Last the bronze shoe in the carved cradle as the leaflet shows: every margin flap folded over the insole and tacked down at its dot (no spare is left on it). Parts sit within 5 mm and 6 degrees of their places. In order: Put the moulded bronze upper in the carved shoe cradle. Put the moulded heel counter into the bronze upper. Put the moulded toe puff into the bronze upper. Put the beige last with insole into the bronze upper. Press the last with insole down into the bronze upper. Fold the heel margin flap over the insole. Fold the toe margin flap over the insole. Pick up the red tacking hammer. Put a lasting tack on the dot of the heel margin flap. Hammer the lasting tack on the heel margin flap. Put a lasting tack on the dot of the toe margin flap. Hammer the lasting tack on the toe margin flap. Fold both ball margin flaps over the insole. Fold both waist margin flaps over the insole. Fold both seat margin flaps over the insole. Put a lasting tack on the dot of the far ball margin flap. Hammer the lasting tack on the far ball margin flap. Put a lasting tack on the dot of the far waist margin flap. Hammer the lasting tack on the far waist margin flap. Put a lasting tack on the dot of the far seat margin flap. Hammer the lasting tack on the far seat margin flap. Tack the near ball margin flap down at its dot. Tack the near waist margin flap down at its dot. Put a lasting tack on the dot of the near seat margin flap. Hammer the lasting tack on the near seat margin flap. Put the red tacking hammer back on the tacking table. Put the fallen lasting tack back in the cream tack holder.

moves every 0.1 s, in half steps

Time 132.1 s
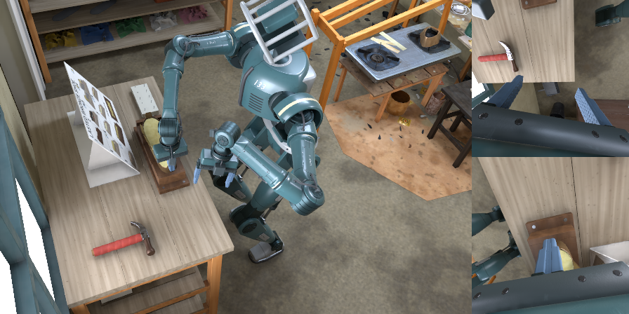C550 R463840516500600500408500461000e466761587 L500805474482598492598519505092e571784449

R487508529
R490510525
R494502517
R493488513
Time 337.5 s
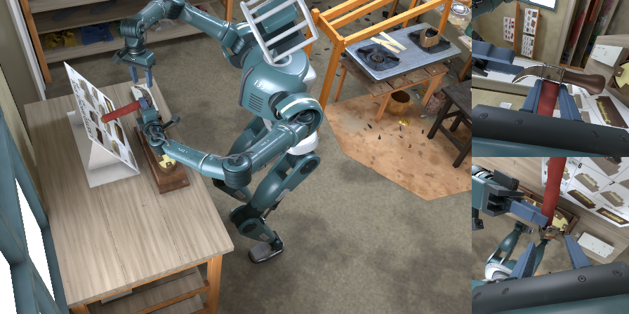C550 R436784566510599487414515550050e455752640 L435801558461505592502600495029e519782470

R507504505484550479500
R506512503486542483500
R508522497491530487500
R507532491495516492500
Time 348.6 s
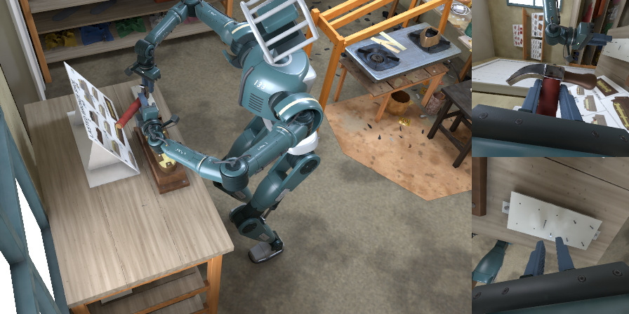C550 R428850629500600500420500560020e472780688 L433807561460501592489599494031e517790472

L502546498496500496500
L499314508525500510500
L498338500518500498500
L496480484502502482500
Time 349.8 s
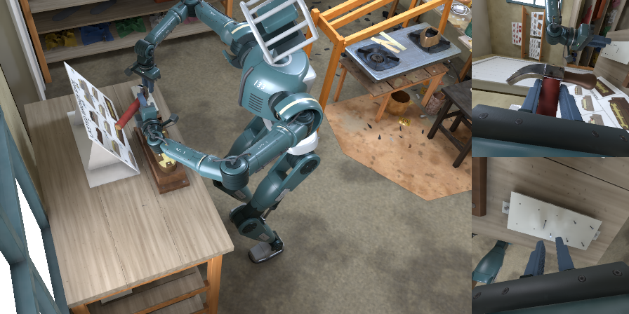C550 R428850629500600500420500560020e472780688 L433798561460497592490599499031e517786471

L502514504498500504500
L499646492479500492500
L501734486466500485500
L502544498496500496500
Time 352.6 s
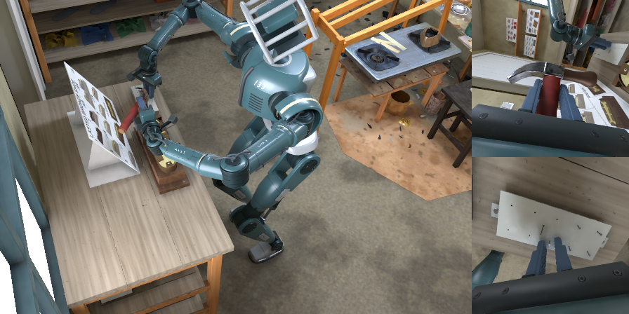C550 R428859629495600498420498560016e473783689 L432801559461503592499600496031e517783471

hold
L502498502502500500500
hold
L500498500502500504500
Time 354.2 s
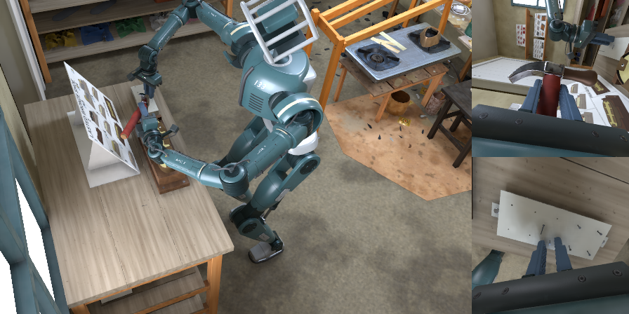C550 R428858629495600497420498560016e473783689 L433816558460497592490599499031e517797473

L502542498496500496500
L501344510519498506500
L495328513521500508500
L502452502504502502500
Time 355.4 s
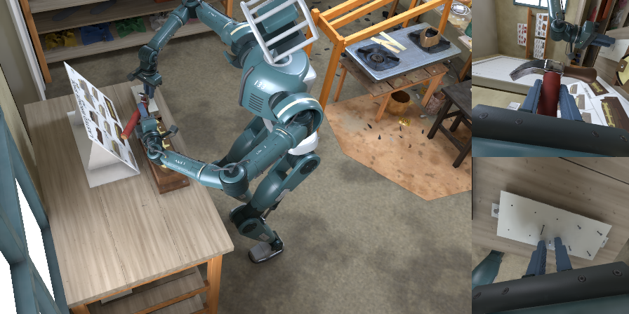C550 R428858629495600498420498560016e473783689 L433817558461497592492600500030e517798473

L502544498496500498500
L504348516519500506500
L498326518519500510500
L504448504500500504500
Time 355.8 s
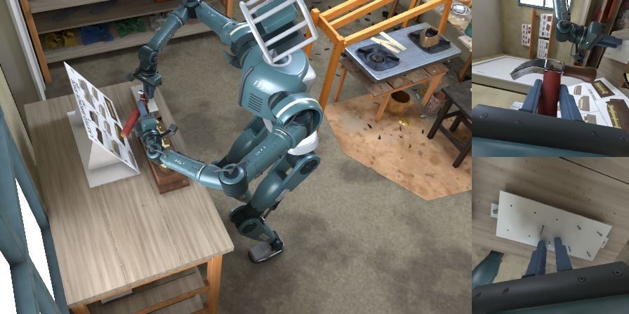C550 R428859630495600497420498560016e473783689 L432804559461488591488599508031e517796472

L503640488477500490500
L500732482464500485500
L502542498496500498500
L501344514517500504500
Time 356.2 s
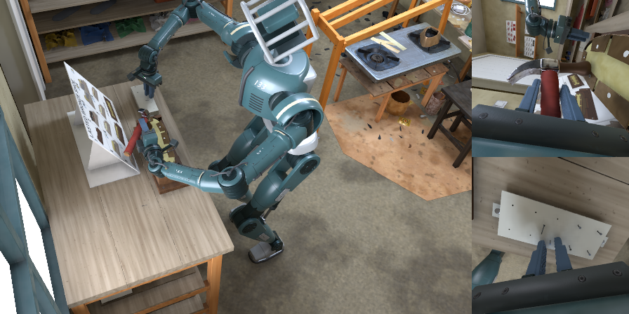C550 R428858629495600498420497560016e473783689 L433825557461498592493600500031e518802474

L495316509508500501500
L504412498485502491500
L501480492485500491500
hold
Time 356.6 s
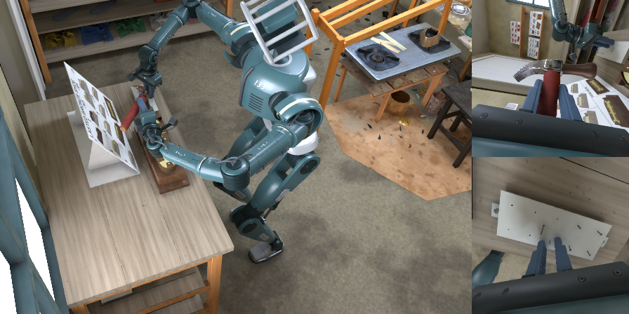C550 R428858629495600498420498560016e473783689 L433801557461500592495600498030e518786471

L500498500
hold
R500500500500500500484 L502496498
L511498485504500502500
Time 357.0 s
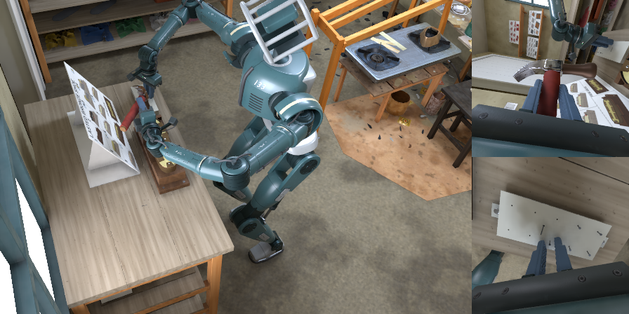C550 R428858629495600498420498560013e473783689 L433801557461500592495600498029e518786471

L521500466504500504500
L534502438505500508500
L546504417505500512500
R500494500 L553504406505500512500
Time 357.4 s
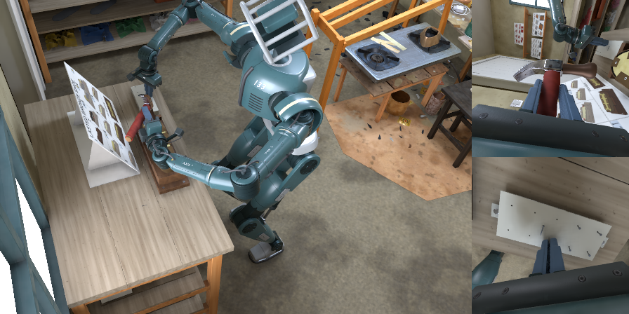C550 R428859629495600497420498560002e473783689 L440802545460496592490600501029e527788463

R500488500 L555502406505502512500
R500480500 L555504406505502514500e569506465
R502472498 L553504406505500514500e564506472
R503462490 L553504406507500511500e562506476
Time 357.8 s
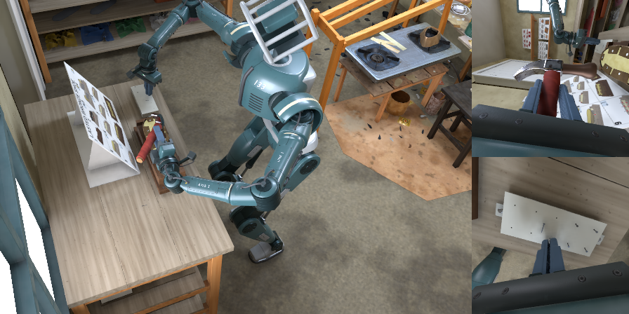C550 R428854629495600497420498560002e474782690 L452803524462489592481598504029e543790455

R504454476e489484487 L549502411505500512500
R510452443502500498500 L537502432505500510500
R515450412504500496500 L526502455503500506500
R518452398504500496500 L514502477
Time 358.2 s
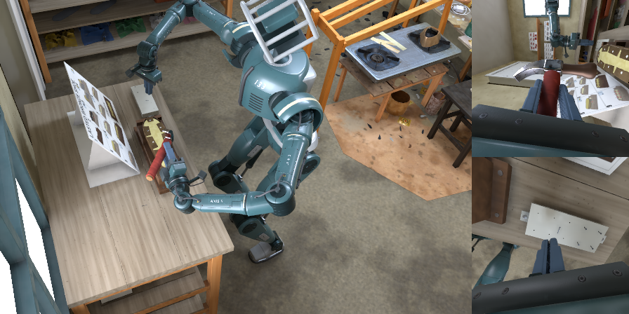C550 R430844617497600499420498560002e468777683 L461804509462484591475597506029e552790452

R519454392502500496500 L503498492502500502500
R521458389502500496500e449468415
R521466387e455468406
R519478386500500498500e460476401
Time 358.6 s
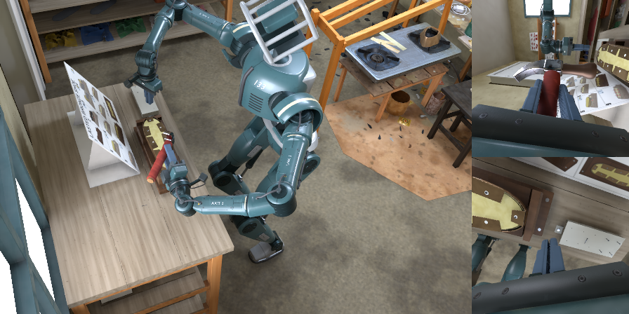C550 R435834592499600500420499560002e456771664 L461804508463483591474596507029e553791452

R521492383e466486397
R521500383e473492392
R521500383
R519500386
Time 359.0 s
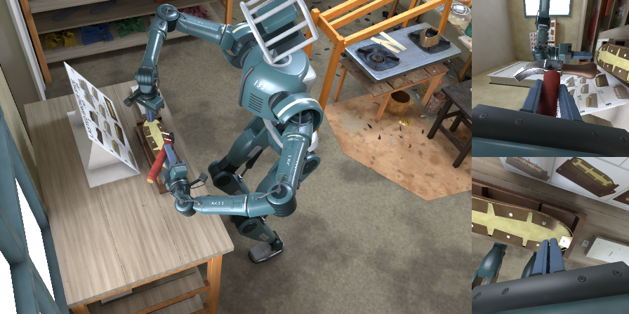C550 R439833566500600501420500560002e450768640 L461804508463483591474596507029e553791452

R518504398
R513506426
R508504457
R502502482
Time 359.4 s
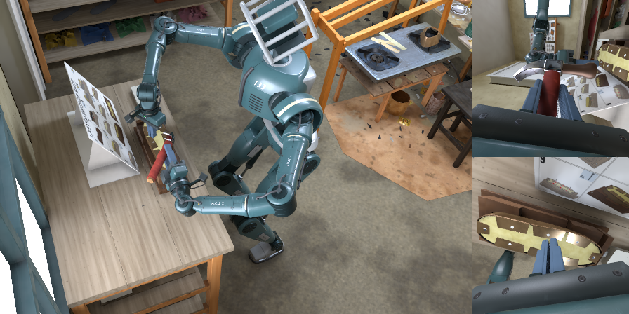C550 R442834549500600500420500560002e450770623 L461804507463483591474596507029e553791452

hold
hold
hold
hold
R502508502
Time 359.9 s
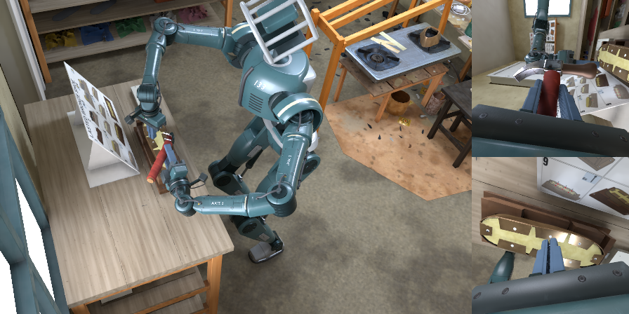C550 R442834549500600500420500560002e450770623 L461804508463483591474596507029e553791452

R502516504502498500500
R502520504502498498500
R502518502
R500514502
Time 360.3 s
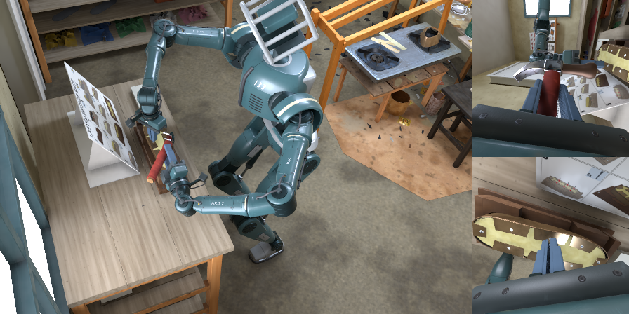C550 R443839549501600501420501559002e450772623 L461804508463483591474596507029e553791452

R500510502
R500508500
R500510500
hold
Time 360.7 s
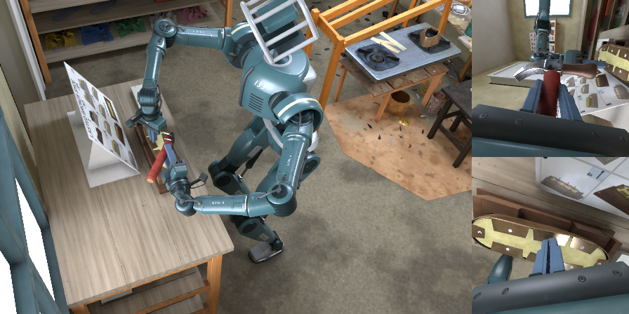C550 R443839549501600500420500559002e450772623 L461804508463483591474596507029e553791452

R500512502
hold
R500512502
hold
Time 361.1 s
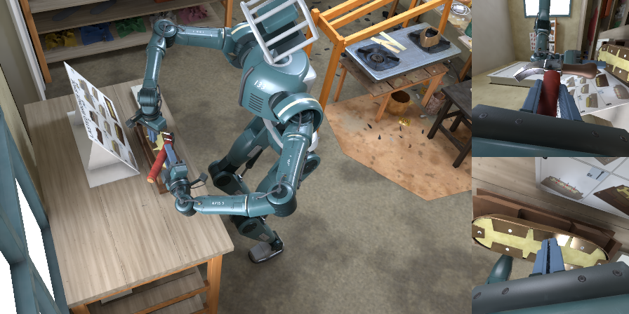C550 R443839549501600500420500559002e449772623 L461804508463483591474596507029e553791452

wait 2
R500510502
R500508502
hold
R500506500
hold
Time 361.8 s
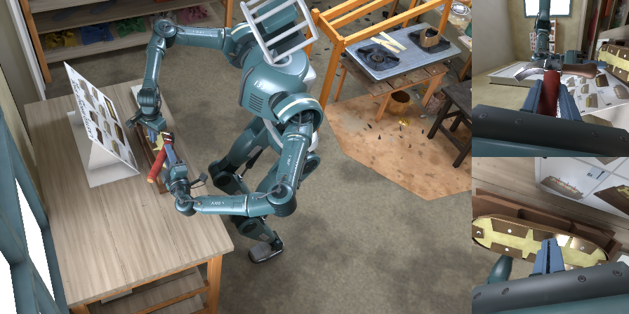C550 R442840549501600500420500559002e449773623 L461804508463483591474596507029e553791452

hold
R500506500500500500516
hold
hold
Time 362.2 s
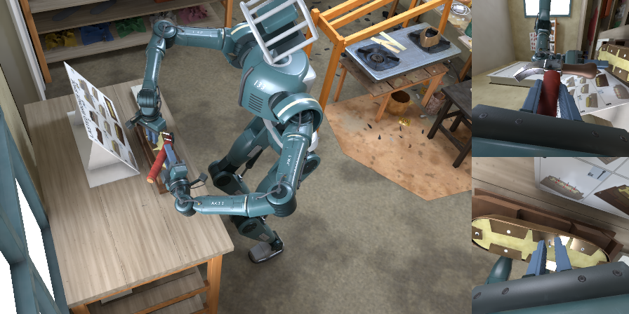C550 R442840549501600501420500559018e449773623 L461804508463483591474596507029e553791452

hold
hold
hold
R500494500
R500488500500500500530
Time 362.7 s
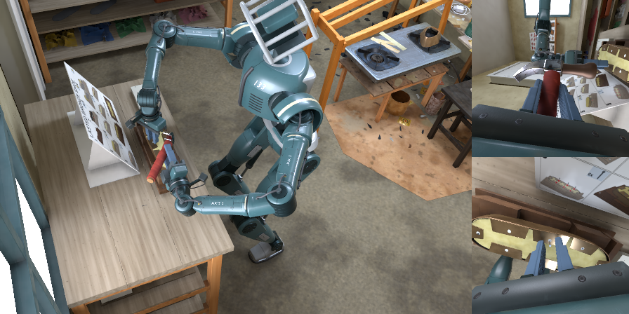C550 R442840549501600501420500559018e449773623 L461804508463483591474596507029e553791452

R500478500
R500464502
R500442502500496500500
R500426502500490500500 L500498504
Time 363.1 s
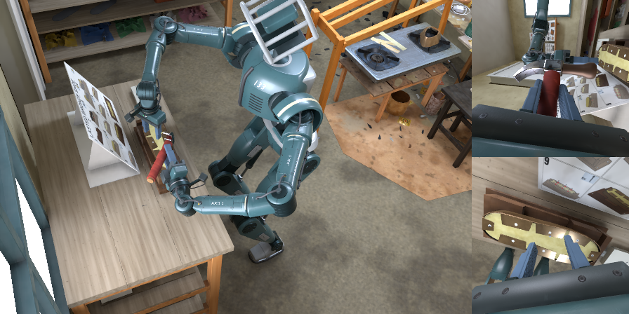C550 R443829549501600500418501558048e450769623 L461804508462483591474596507029e553791452

R500410502498482500500 L491500515
R500402502498478500500 L481500530
R498398504498476500500 L469500549500500498500
R500398504498476500500 L457502569498500498500
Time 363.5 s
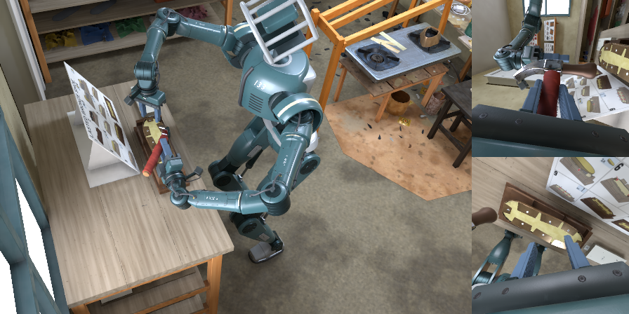C550 R443808550501600499410501543048e452760625 L456804516462484591475597506029e548792453

R500400504498478498500 L451504577
R500404502498478498500 L451504577
R500424502498482500500e516464496 L451504575498500498500
R500448502498488500500 L453504573
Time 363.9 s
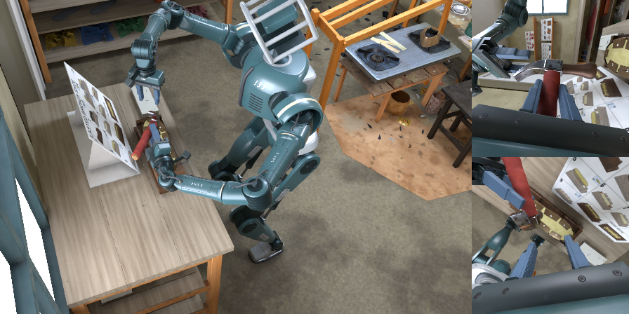C550 R443789551501600497404502529048e455752624 L445805533463486592475597504029e535794459

R500476502 L464502558
R500494500 L477500536
L489500515
hold
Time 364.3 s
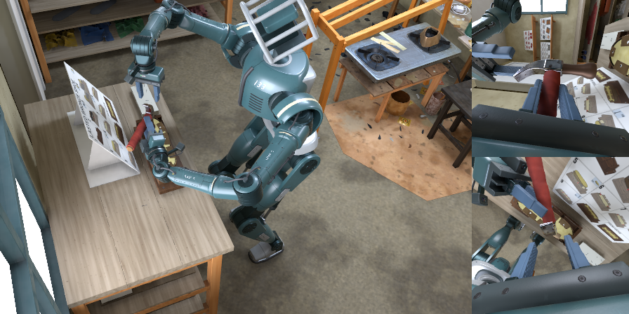C550 R443787551502600497404502528048e456751624 L440806540462487592476597504029e528795463

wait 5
R498502500
L500498502
R500500500
hold
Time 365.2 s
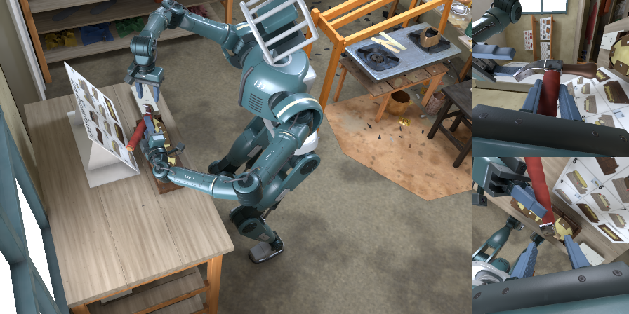C550 R442787551502600497404502528048e456751624 L440806540462487592476597504029e528795463

R502502500
R502516500
R500532500500500502500
R500554498
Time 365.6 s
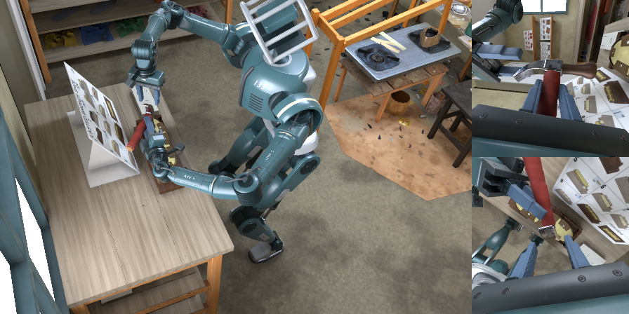C550 R443792551501600497404501528048e455752624 L440806540463487592476597504029e528795463

R502568498
R502564498500502500500
R502550500
R500534500
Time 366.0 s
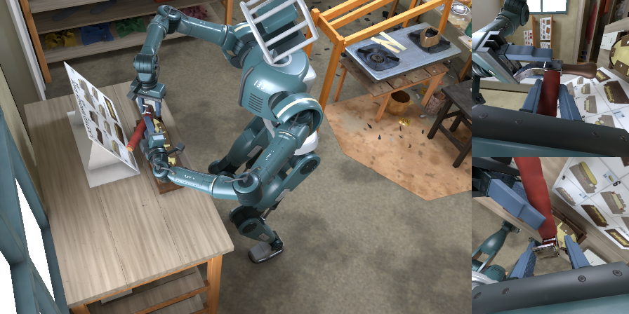C550 R443805550501600497404501529048e453758626 L440806540463487592476597504029e528795463

R500522498
hold
R502502500
R502500500500500502460
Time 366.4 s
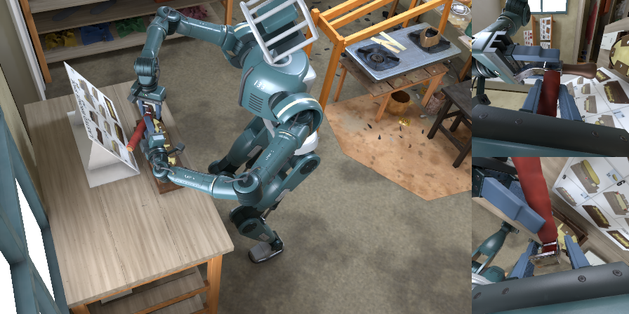C550 R443807550501600497404501529048e452760626 L440806540463487592476597504029e528795463

R500500500500500502460
R500500500500500500460
R500500500500500500463
hold
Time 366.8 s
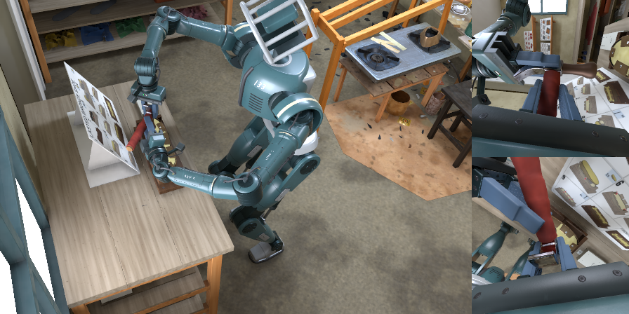C550 R443807550500600497404501529025e452760626 L440806540463486592475597504029e528795463

hold
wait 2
L500500500500500500513
hold
hold
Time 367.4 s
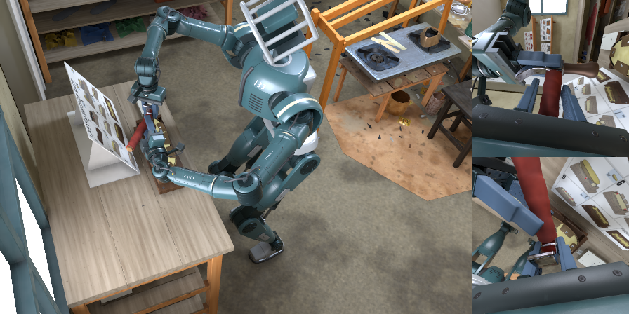C550 R443808550500600498404501529025e452760626 L440806540463486592475597504042e528795463

R500496500
L500500502497496494500
L501500508495494486500
L501500512494494480500
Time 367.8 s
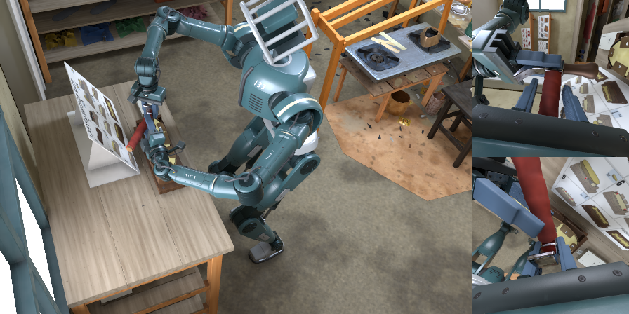C550 R443807550500600498404501529025e452760625 L440806541460490591480598502042e529793462

L501502514494492479500
L501502514494492479500
L501500512494492479500
L501500510494494484500
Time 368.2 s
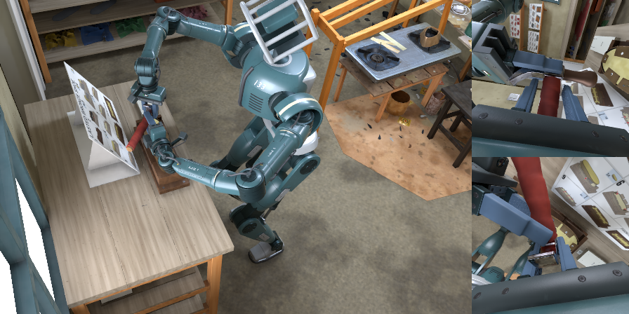C550 R443807550500600498404501529025e452760626 L440806544454501589497600497042e530787461

hold
hold
hold
L500500500500500500460
L500500500500500500460
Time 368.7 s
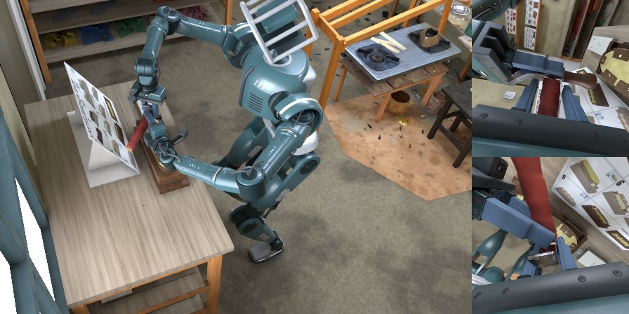C550 R443807550500600498404501529025e452760626 L440806544453504588499600496042e530785461

L502500500500500500460
L502500500500500500466
hold
hold
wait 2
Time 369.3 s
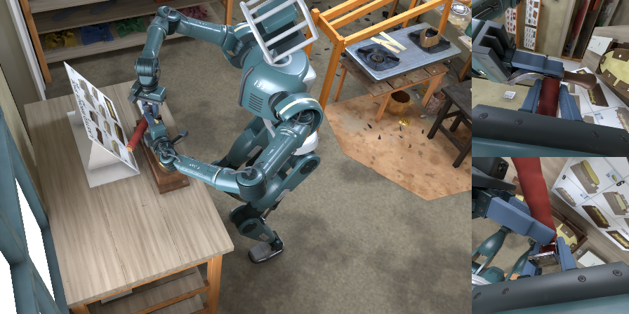C550 R443807550500600497404501529025e452760626 L440806544453503588500600496031e530785461

R500498500500500500521
hold
hold
hold
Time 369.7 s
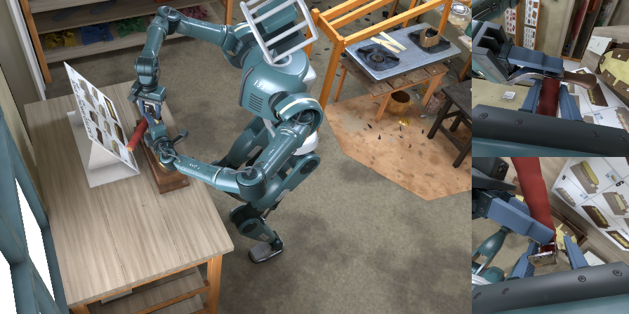C550 R443807550500600497404501529046e452759626 L441806544453504588500600495031e530785461

hold
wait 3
R500492500
R500476502
R500452502500500500474
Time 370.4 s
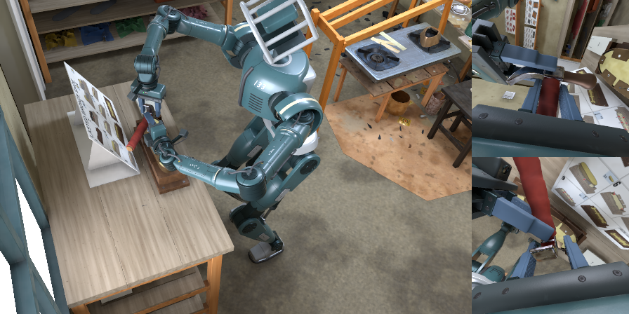C550 R443803550500600497404501529046e453759626 L441806544453504588500600495031e530785461

R500430502
R495426513500506500500
R487438531502518500500
R477460555504532500500
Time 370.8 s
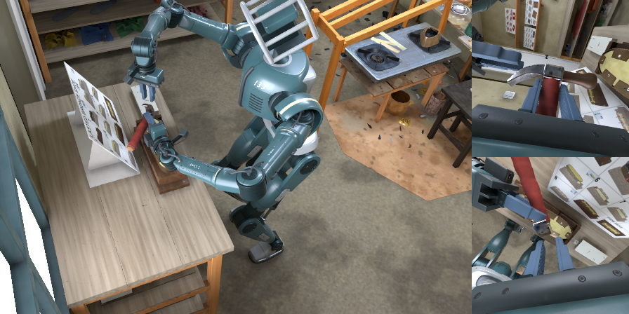C550 R441789555500600498407501538020e455752627 L441806544453504588500600495031e530785461

R469484575504542500500
R468512588504540500500e501502574
R475538589502526500500
R483558588502512500500
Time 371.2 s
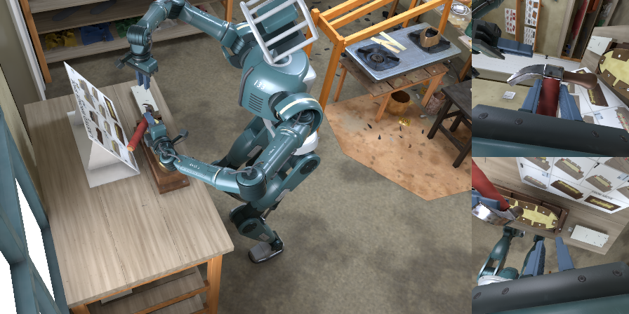C550 R435793574500600500419500559020e455753642 L441806544453504588500600495030e530785461

R485572588
R486576586500500498500
R487576588
R487576588500500500500
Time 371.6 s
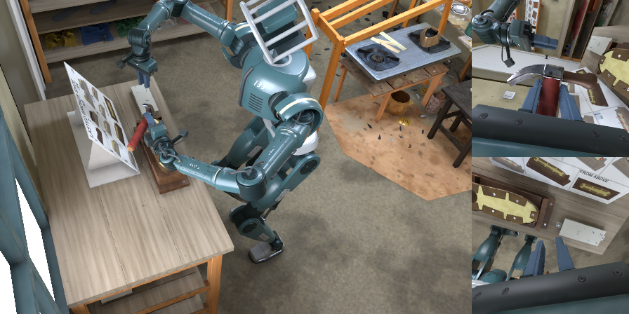C550 R432810594501600500420501560020e457763661 L441806544453504588500600495030e530785461

R488576586
R488576586e531536569
R486576586e534532563
R486576586
